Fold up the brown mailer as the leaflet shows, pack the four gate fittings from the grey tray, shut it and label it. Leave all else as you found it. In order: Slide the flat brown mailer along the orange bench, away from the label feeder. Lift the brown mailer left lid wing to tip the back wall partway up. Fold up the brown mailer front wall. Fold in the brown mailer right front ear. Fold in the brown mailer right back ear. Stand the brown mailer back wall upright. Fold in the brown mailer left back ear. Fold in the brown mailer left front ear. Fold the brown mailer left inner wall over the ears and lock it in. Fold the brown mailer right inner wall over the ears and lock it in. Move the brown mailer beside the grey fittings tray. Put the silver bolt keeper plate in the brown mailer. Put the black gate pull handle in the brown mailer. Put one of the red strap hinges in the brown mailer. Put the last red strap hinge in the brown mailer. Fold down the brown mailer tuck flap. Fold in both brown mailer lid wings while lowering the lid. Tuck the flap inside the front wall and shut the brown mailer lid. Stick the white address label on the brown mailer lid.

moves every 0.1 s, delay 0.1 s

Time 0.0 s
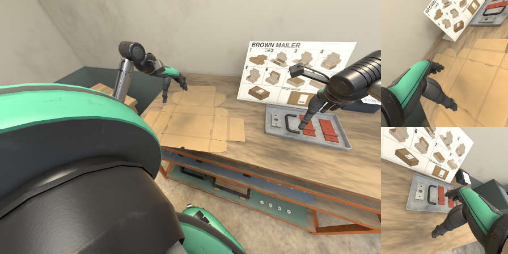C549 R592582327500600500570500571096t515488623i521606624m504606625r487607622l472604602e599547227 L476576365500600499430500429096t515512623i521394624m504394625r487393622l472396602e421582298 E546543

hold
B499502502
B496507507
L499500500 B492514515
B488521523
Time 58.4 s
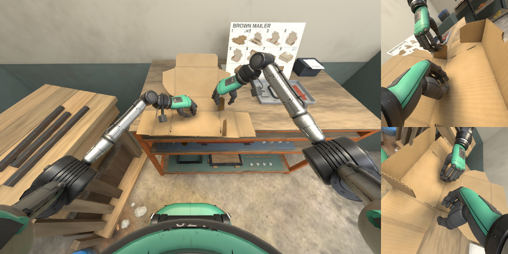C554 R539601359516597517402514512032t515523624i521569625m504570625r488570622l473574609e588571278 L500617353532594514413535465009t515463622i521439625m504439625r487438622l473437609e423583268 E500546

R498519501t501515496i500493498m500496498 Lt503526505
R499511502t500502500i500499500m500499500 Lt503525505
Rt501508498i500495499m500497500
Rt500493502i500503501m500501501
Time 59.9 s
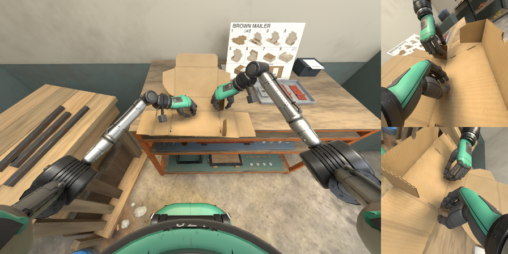C554 R538607359516597516402514512026t515526624i521567625m504568625r488569622l473571609e587573277 L500617354532594514413535465009t515463622i521439625m504439625r487438622l473437609e423583268 E500546

Ri500495500l500495500
Rt500504500i500495500m500495500r500494500l500495500 Lt503529504
Rt500503500i500495500m500495500r500494500l500494500
Rt500503500i500495500m500495500r500494500l500494500
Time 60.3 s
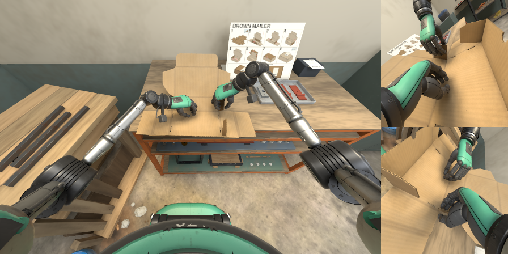C554 R538607359516597517402514512017t515530624i521562625m504563625r488563622l472565609e587573277 L500617354532594514413535465010t515464622i521439625m504439625r487438622l473437609e423583268 E500546

Rt500503500i500495500m500495500r500494500l500494500 Lt503528504
Rt500504500i500495500m500495500r500494500l500494500
Ri500495500m500495500r500494499l500494500
Rt500499500i500495500m500495500r500499499 Lt503527504
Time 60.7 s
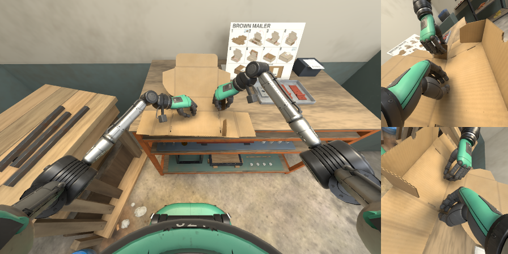C554 R538607359516597516402514512008t515533624i521556625m504557625r487556622l472558610e587573277 L500617354532594514413535465010t515464622i521439625m504439625r487438622l473437609e423583268 E500546

Rt500501500i500498500m500500499r500497499l500496500
Rt501509497i500497498m500499499
Rt502518494i500494496m500498498r501497499l501498499
Rt502521492i500492496m500496498r501495498l501498499 Lt504526504
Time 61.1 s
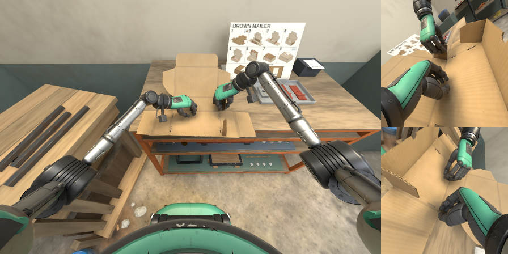C554 R538607359516597517402514512005t515533624i521552625m504554625r487555622l472553610e587573277 L500617354532594514413535465010t515464622i521439625m504439625r487438622l473437609e423583268 E500546

R500502501501501499500t502518494
R495505496506506493500i499494498m500495498
R490509490512512487500 Lt504526505
R485514487516517485500l501497499
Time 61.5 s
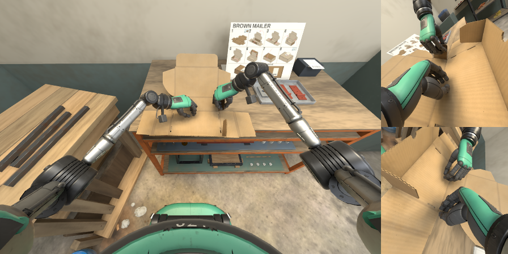C554 R537607358519596519402517514000t515537623i521550624m504554625r487555622l472553610e588574276 L500617354532594514413535465009t515463622i521439625m504439625r487438622l473437609e423583268 E500546

R484518488517519486500 Lt504526505
R485521492518521488500
R486522496517521490500 Lt504527504
R490521499513517494500r500499500l498500500 Lt504528504
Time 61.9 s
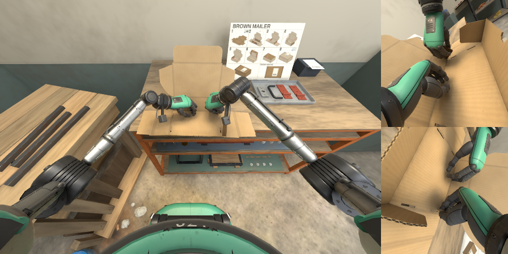C554 R532611354543584534414527542000t515537624i520550624m504552624r488553621l473551609e588580270 L500617354532594514413535465008t515462623i521439625m504439625r487438622l473437609e423583268 E500546

R494520501508511497500i500493497m501498499l499500500
R498521501504506499500 Lt502509503i500501500m500501500
R501522501 Lt502499500i500504499m500502499
R502518501t503517494i499494498r500498499 Lt503493498i499506498m500503499
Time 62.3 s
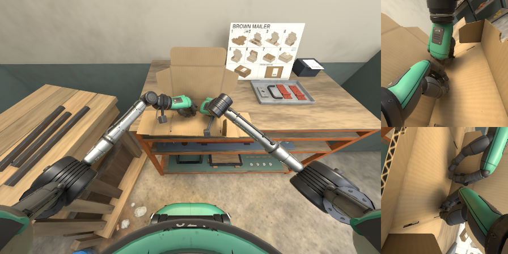C554 R529616354553576538424524560000t514537623i521550624m504551623r488552621l472551609e584584268 L500617354532593515413536466008t513462623i521439625m504439625r487438622l477438609e423583268 E500546

Lt504496499
Lt503503501i500501500
Lt502508503
Lt502510504i500499501m500499501
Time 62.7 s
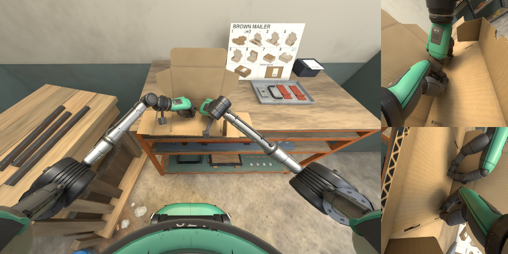C554 R529616354554575538424523561000t513535624i520548623m505550623r488550620l472551609e584585268 L500618353532594515413535466000t513452619i521443624m504442624r487438622l476437609e423584268 E500546

L501502502t502511505i500498501m500497501r500499500l497498500
R503516501 L501487502t502519505i500491501m500491501r500493500l497495501
L488477501494496500500t502527505i500484501m500485501r500489500l497491501
L465475498489488499500t500524502i500484500m500485500r500489500l498487500
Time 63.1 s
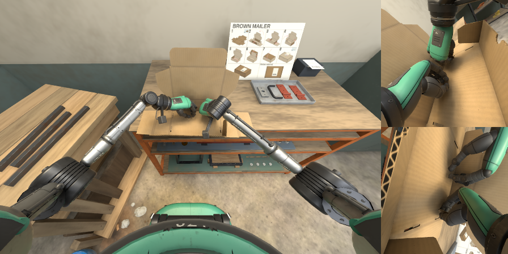C554 R528616354553575538424523561000t513535624i520547623m505550623r488550620l472551609e584585267 L500615352532594513413534465012t515464623i521437625m504436625r487435622l474435610e423583268 E500546

L445481494483481498500i500489500r500490500l497488500
L435485491480478498500l499491499
L436487492480477497500t500502500r500497500
L441490495481477496500l501499500
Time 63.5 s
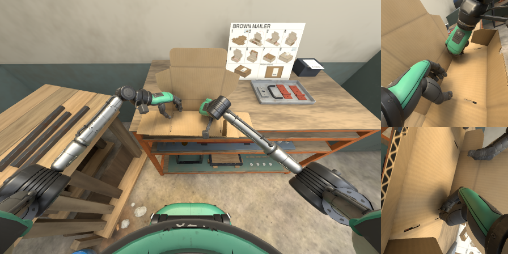C554 R528616354553575538424523561000t513535624i520547623m505550623r488550620l472551609e584585267 L478607348532595501426526438044t515483624i521424625m504424625r487423622l472421609e410580262 E500546

L451495501483476495500
L462499508486474493500l500501500
L470502512488473492500
L474503513489473492500
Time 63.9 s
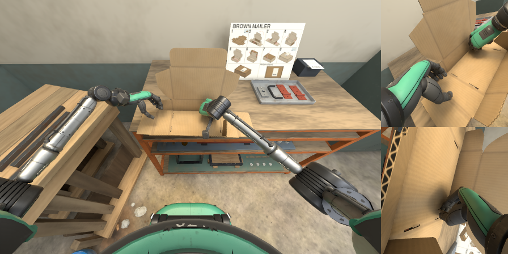C554 R528617354553575538424523561000t513535624i520547623m505550623r488550620l472551609e584585267 L460605348542590494455515412044t515483624i521423625m504423625r487423622l473421609e400577254 E500546

L474503513489473492500
L475504513489473492500
L479504515490475493500
L487507519492479494500
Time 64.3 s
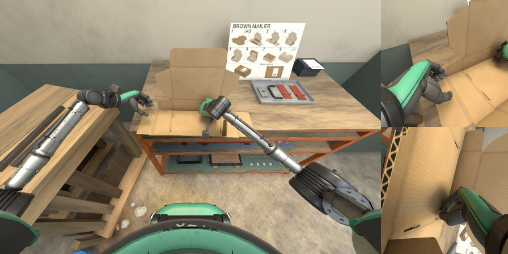C554 R528617354553575538424523561000t513535624i520547623m505550623r488550620l472551609e584585267 L450605352554584499491504400044t515483624i521423625m504423625r487423622l473421609e398577249 E500546

L500509523495486496500
L515512527497493498500
L528512523
L537509512
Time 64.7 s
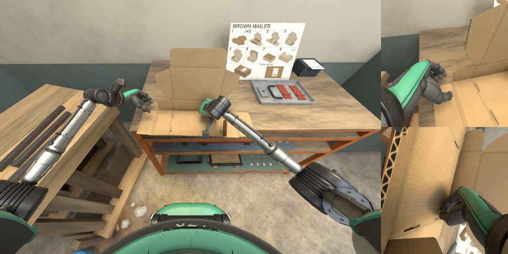C554 R528617354553575538424523561000t513535624i520547623m505550623r488550620l472551609e584585267 L451609361558581503508498400044t515483624i521423625m504423625r487423622l473421609e402579253 E500546

L534506494
L521502477
L512501468
L514499467
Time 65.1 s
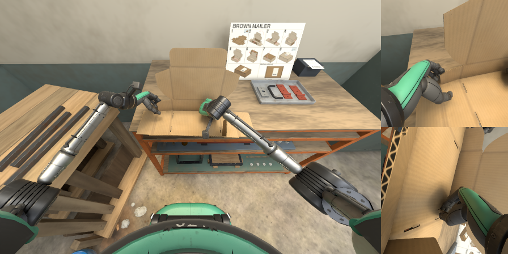C554 R528617354553575538424523561000t514534624i520546623m505550623r488550620l472551609e583585267 L462610356558582503508498400045t515483624i521422626m504423625r487423622l473421609e406582254 E500546

L523499473500500500500
L531499481i500502500
L536500491500500500500
L538501501502501500500i500503499
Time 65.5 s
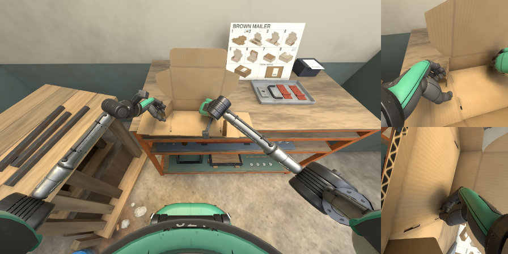C554 R528617354553575538424523561000t514534624i520547623m505550623r488550620l472551609e584585267 L471609346558582504509499400045t515483624i521422626m504423625r487423622l473421609e405585246 E500546

L537503511507501500500e520509509
L533506520513500500500
L524507519513500500500i501500500
L512505512i501499501
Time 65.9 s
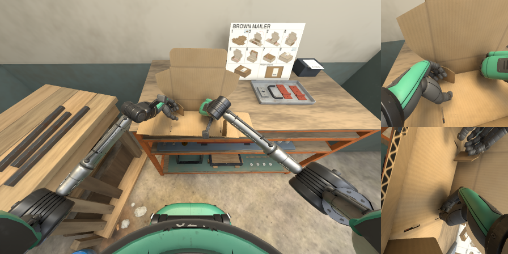C554 R528617354553575538424523561000t513534624i520547623m505550623r488550620l472551609e584585267 L485610351557581514509511401043t515483624i521425625m504424625r487423622l473421609e413589249 E500546

Li500499501
L500502503500500500500i500499500
Lm500498501
L497501501498500500500i500499500m500497501
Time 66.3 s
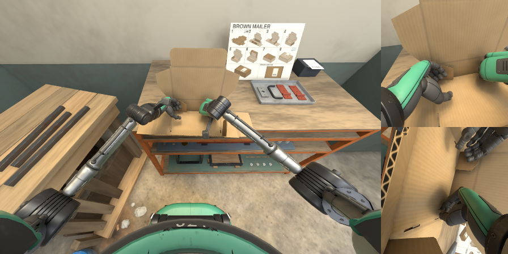C554 R528617354553575538424523561000t513535624i520547623m505550623r488550620l472551609e584585267 L486610353557580517509515401043t515483624i521424625m504425625r487423622l473421609e416590250 E500546

L480499492491500499500
L460497483484500500500
L444497485486501501500
L439499492493502502500m500501500
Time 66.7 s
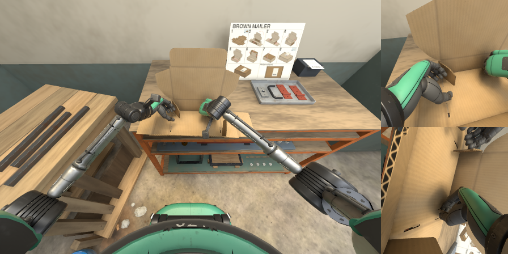C554 R528617354553575538424523561000t513534624i520547623m505550623r488550620l472551609e583585267 L476609347558581507509502400045t515483624i521423625m504422626r487423622l473421609e410588248 E500546

L438500492498504504500
L445500485499505506500
L465502475500504507500
L487506467500503506500
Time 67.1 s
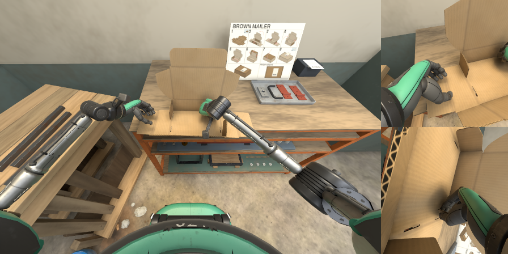C554 R528617354553575538424523561000t513534624i520547623m505550623r488550620l472551609e584585267 L453609341553585502504500400045t515483624i521423625m504423626r487423622l473421609e395578240 E500546

L501508462499503505500
L506508463499503504500
L516508471
L526507484500501501500
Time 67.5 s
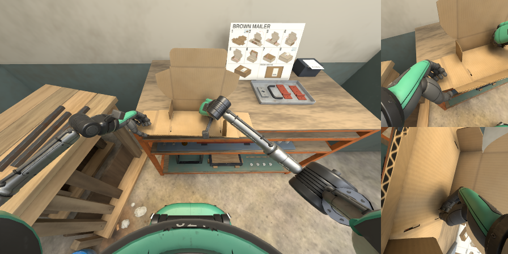C554 R528617354553575538424523561000t513534624i520547623m505550623r488550620l472551609e583585267 L453611326548588500501500400045t515483624i521423625m504423626r487423622l473421609e388572229 E500546

L528501501
L521495516500501499500
L513491528499501492500
L510490533499500487500
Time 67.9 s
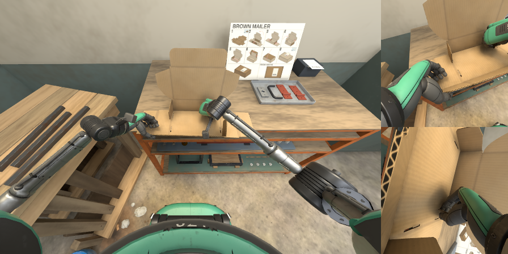C554 R528617354553575538424523561000t513534624i520547623m505550623r488550620l472551609e583585267 L462611327549587500499501400045t515483624i521423625m504423626r487423622l473421609e392576230 E500546

L514490533499500487500
L522491528500500492500
L530493520500500496500t502499500
L534496512
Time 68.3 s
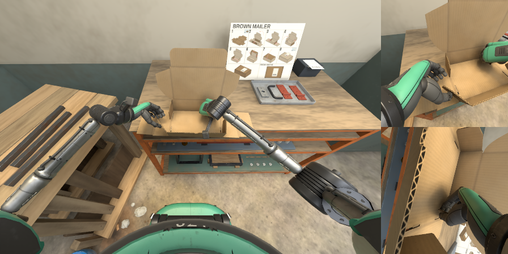C554 R528617354554575538424523561000t513534624i520546623m505550623r488550620l472551609e584585267 L469606338561579500499500400046t513484624i521423625m504423626r487423622l473421609e398581239 E500546

L536501502497499500500t503499500
L535506495493499500500t503498500
L531513488488500500500t503498501
L525517485485500501500t503499501
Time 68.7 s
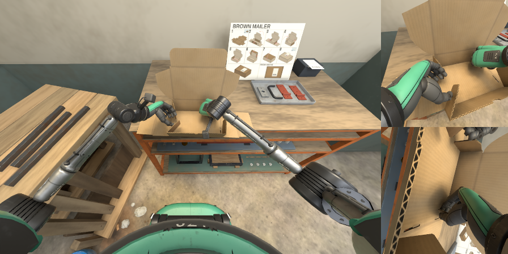C554 R528617354553575538424523561000t513534624i520547623m505550623r488550620l472551609e584585267 L482607338562578495499494400044t515482624i521423625m504423626r487423622l473421609e406586246 E500546

L515514489489500501500
Lt501501500
Lt500502500
hold
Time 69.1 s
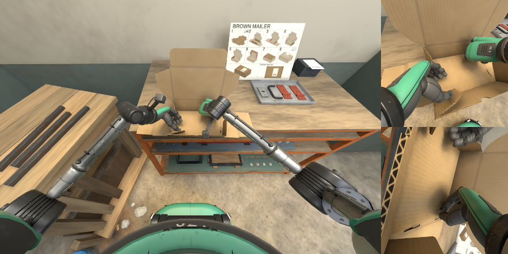C554 R528617354553575538424523561000t513534624i520547623m505550623r488550620l472551609e583585267 L488611333561578486499482402043t517481625i521423625m504423626r487423622l473421609e410587248 E500546

Lt499502500
Lt499502500
Lt498503500
L491496508505500500500
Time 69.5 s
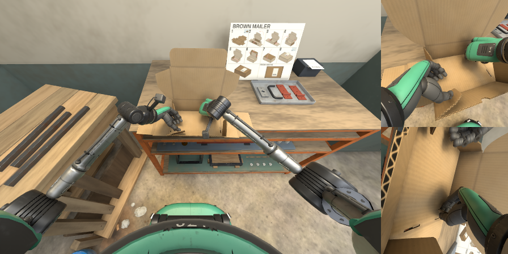C554 R528617354553575538424523561000t513534624i520547623m505550623r488550620l472551609e583585267 L487611333561578486499483402044t517482625i521423625m504424626r487423622l473421609e410587248 E500546

L473487520514500499500t498502499
L457485521518502500500
L449493509514504501500
L453500494513508502500t500499500
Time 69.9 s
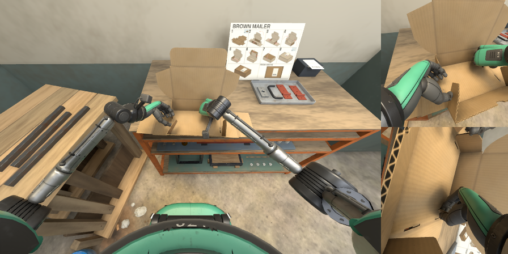C554 R528617354553575538424523561000t513535624i520547623m505550623r488550620l472551609e583585267 L476606339561579499498500400045t515484624i521425625m504424626r487423622l473421609e404585245 E500546

L464503483516514503500
L473502478520518504500
L476502477521520505500
L476502477522520505500
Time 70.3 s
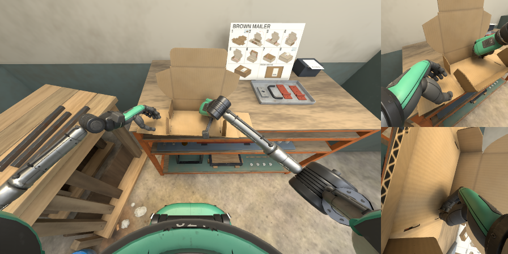C554 R528617354553575538424523561000t513534624i520547623m505550623r488550620l472551609e584585267 L461606332558581507479523405044t515483624i521423625m504424626r487423622l473421609e391574233 E500546

L476502478522519505500
L478504480522519504500
L481507483522519503500
L486514488523518500500
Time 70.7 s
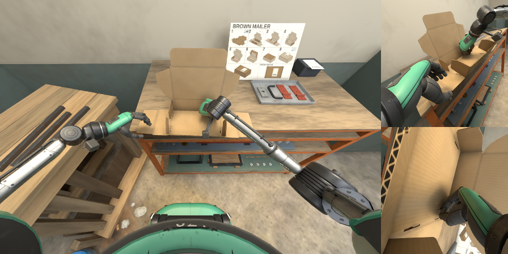C554 R528617354553575538424523561000t513534624i520547623m505550623r488550620l472551609e584585267 L451607323555582518454547425044t515483624i521423625m504424626r487423622l473421609e386568221 E500546

L492521494524517497500
L499526501524515494500
L503528508524514493500
L505524516518511494500
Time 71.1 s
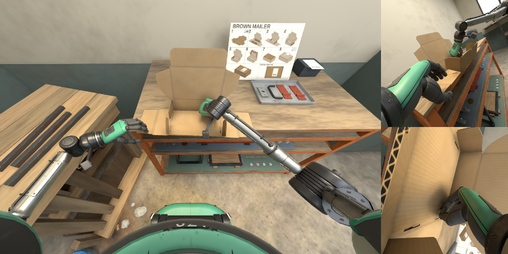C554 R528617354553575538424523561000t513534624i520547623m505550623r488550620l472551609e584585267 L448614321563571531443570456044t515483624i521423625m504424626r487423622l473421609e400583216 E500546

L505514525510506497500
L504498527504502501500
L504482520501500505500
L506469512500500510500
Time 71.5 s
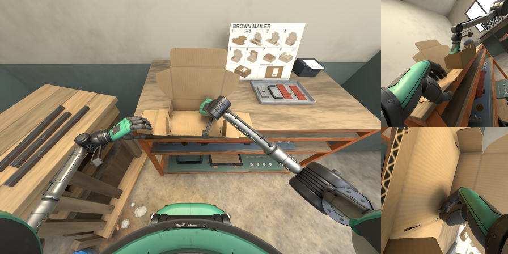C554 R528617354553575538424523561000t513534624i520547623m505550623r488550620l472551609e584585267 L450617329568564536443576471044t515483624i521423625m504424626r487423622l473421609e408590227 E500546

L511461508500500514500e474481502
L519459506500500516500
L525460504500499516500
L532465503500500516500
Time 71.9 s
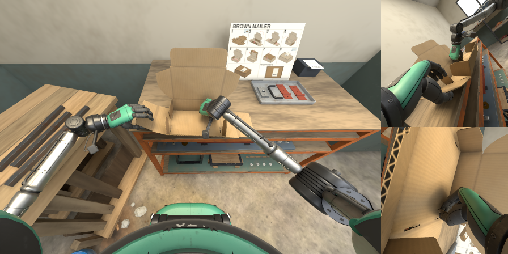C554 R528617354553575538424523561000t513534624i520547623m505550623r488550620l472551609e584585267 L455602332554576535429564471046t516485624i521423625m504424626r487423622l473421609e399584229 E500546

L537470502500500516500t499497500
L541476501500500516500
L544482500501500515500
L546488501501500515500t499496500
